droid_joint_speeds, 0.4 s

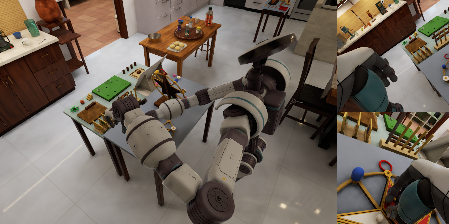R joints 61 -4 -74 73 7 -96 91, 681 229 842, 1 -2 -100, 91 -41 2, 1, tips 21 45 152, 33 67 154, 9 65 153. L joints 77 108 -47 118 96 -66 15, 464 583 1333, 4 0 -100, -100 0 -4, 50, tips 21 -23 153, 34 -93 155, 9 -93 155. Torso joints 549. Base. Camera -133 927 2085, 44 -54 -71, -78 -62 -2

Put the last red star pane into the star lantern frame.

[0.07, 0.06, -0.14, 0.10, 0.11, -0.01, 0.19, 1.00, 0.000, 0.000, 0.000, 0.000, 0.000, 0.000, 0.000, 0.000, 0.000, 0.00, 0.00, 0.00, 0.00, 0.00, 0.00, 0.00, 0.58, 0.000, 0.000, 0.000, 0.000, 0.000, 0.000, 0.000, 0.000, 0.000, 0.000, 0.000, 0.000, 0.000]
